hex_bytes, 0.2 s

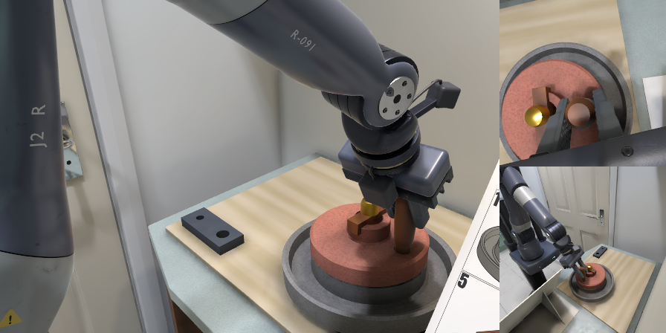R 173 333 505, 33 88 35, 71 1 -70, 26. Base. Camera 486, -3 45 89, 100 7 0

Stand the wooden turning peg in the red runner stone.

7E67F7837800800800FFF800800800
